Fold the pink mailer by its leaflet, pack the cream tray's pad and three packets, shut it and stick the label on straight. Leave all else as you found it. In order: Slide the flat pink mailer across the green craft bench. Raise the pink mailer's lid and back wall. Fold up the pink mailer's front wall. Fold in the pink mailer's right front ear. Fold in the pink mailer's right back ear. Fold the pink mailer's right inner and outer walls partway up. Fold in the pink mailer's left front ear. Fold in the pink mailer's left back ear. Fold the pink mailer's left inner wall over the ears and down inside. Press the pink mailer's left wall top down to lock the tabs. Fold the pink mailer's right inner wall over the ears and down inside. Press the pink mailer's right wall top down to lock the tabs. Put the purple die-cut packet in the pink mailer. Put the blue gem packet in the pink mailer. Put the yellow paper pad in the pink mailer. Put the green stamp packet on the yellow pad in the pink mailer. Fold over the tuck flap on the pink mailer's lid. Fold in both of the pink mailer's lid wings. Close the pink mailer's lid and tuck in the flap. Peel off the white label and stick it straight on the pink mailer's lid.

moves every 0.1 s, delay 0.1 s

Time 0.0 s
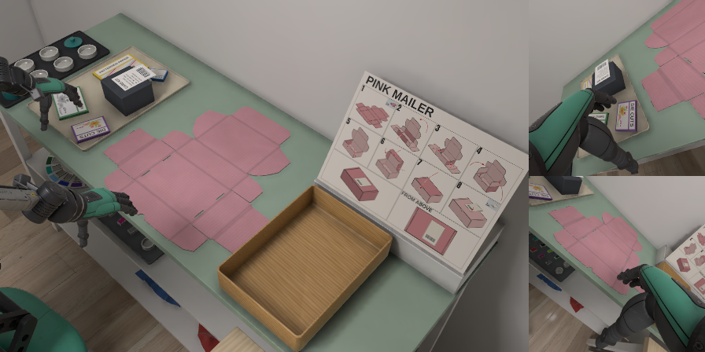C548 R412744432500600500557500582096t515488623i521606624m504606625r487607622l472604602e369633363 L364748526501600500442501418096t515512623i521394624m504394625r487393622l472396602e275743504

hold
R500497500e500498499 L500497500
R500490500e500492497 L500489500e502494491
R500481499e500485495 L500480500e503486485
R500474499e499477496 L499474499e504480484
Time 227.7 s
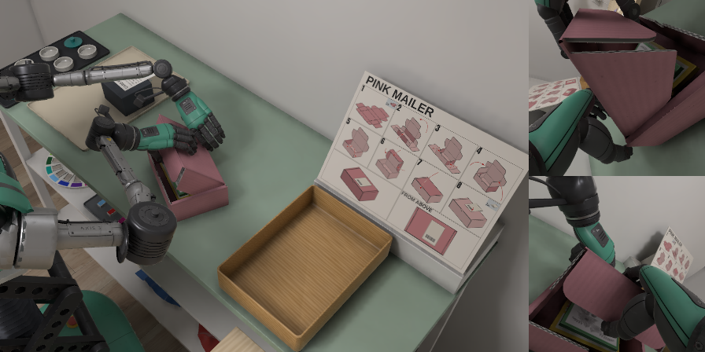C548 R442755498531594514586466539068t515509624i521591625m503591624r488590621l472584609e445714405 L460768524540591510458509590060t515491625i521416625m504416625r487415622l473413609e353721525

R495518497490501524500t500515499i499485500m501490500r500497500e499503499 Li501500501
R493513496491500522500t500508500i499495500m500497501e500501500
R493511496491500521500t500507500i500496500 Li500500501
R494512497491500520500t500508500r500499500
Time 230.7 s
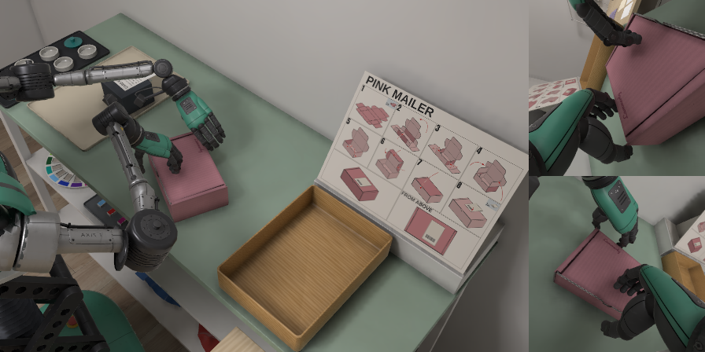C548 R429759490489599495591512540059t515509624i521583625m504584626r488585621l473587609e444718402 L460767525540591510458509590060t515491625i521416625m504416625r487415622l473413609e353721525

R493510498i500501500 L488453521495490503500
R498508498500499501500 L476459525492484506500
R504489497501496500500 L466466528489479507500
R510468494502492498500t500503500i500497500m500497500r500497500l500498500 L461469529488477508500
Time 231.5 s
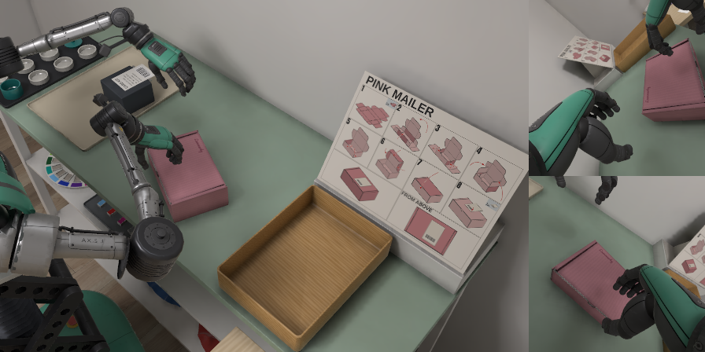C548 R436746486498600501577501564049t515514624i521579625m504578626r488579621l473583610e451711390 L434736546521598498415519548060t515491625i521416625m504416625r487415622l473413609e327710540

R527470493508474492500t500504500i500495500m500494500r500495500l500496500 L476481517492485506500
R526473493508475492500t500504500i500495500m500494500r500495500
R517483495505484495500t500504500i500495500m500494500r500495500l500497500 L500500500
Rt500504500i500495500m500494500r500495500l500497500 L502500500500500500500
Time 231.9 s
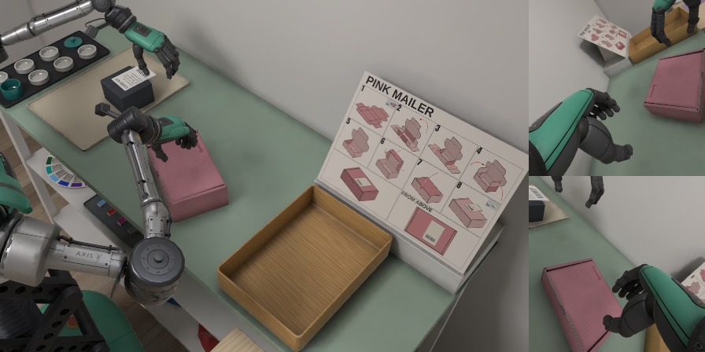C548 R446735483507599511551487585038t515519624i521572625m504571626r488573621l473579610e453704375 L428731550516599494408517535060t515491625i521416625m504416625r487415622l473413609e322707541

Rt500504500i500495500m500494500r500495500l500497500
R500500501500500500500t499504500i500495500m500494500r500495500l500497500
Rt499504500i500495500m500494500r500495500l500496500
Rt500504500i500495500m500494500r500495500
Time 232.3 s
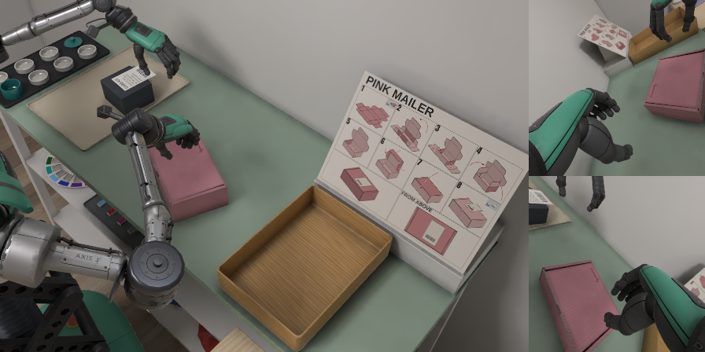C548 R446735484507599511551487585028t515523624i521567625m504565626r488568621l473576610e453704375 L428731551516598494408517535060t515491625i521416625m504416625r487415622l473413609e322707541

Rt500505500i500495500m500494500r500495500l500496500
Rt500505500i500495500m500494500r500495500l500496500
Rt500505500i500495500m500494500r500495500l500496500
Rt500505500i500495500m500494500r500495500l500495500 L500499499
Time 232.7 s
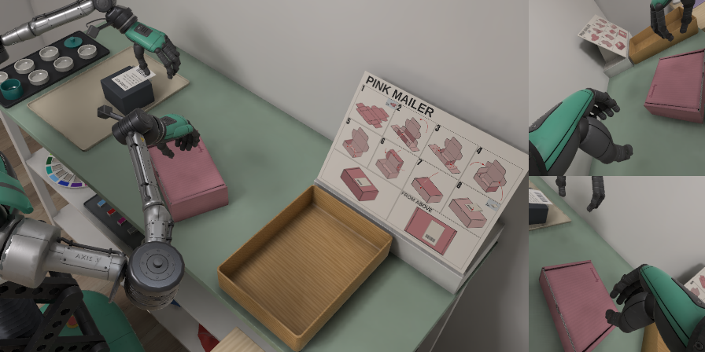C548 R446735484507599511551487585016t515528624i521561626m504557626r488561621l473571610e453704375 L428731550516598494408517535060t515491625i521416625m504416625r487415622l473413609e322707541

Rt500505500i500494500m500494500r500495500l500495500 L500499499
Rt500505500i500494500r500495500l500495500
Rt500505500i500494500r500495500l500494500
Rt500505500i500495500r500495500l500494500
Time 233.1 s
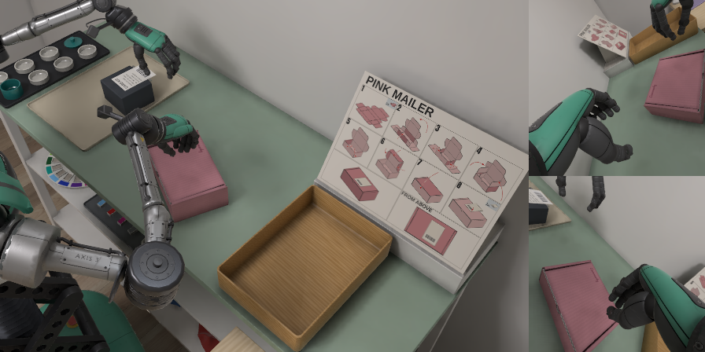C548 R446735484507599511551487585004t515534625i521554626m504551626r488555622l473565610e453704375 L428731550516598494408517535060t515491625i521416625m504416625r487415622l473413609e322707541

Rt500505500l500494500 B502497495
Rt500505500l500494500 B508487480
R501500499t500505500l500494500 B515475463
Rt500505499i500497499m500499499l500495500 B519467452
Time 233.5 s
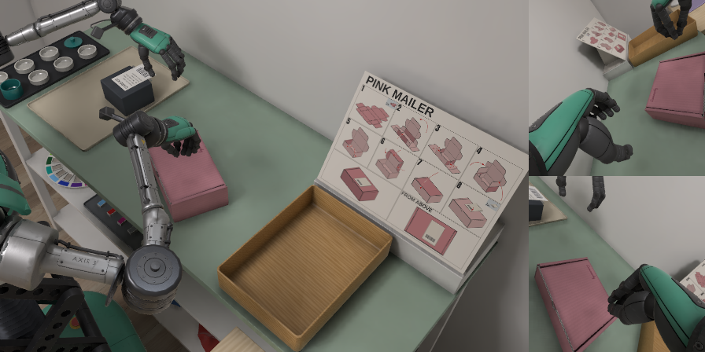C548 R453735477509599511555487582000t515540625i521551626m504551626r488551622l473556610e456704367 L438731545517598492410518540060t515491625i521416625m504416625r487415622l473413609e333707540

Rt501509497i499495498m501498499 B518468454
Ri499494498m501498499 B513477466
Rt500504499i500497499m500499500 B506490484
Rt500502499i500497499
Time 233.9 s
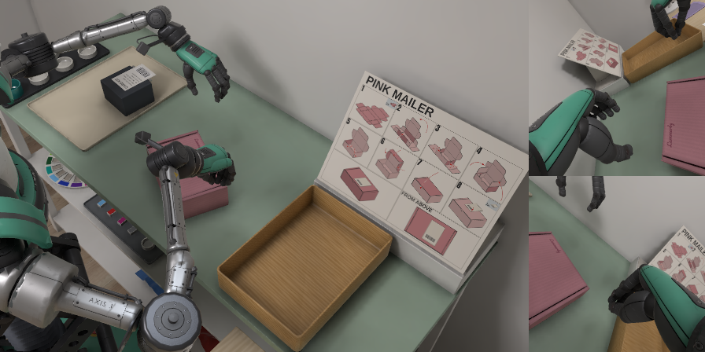C548 R471736459508599511563487577000t515542624i521552626m504550625r488551622l473553610e460704352 L463731527514599492414516549060t515491625i521416625m504416625r487415622l473413609e353707536

Rt500501499
Rm500500499
Rt501503499
Rt501505499
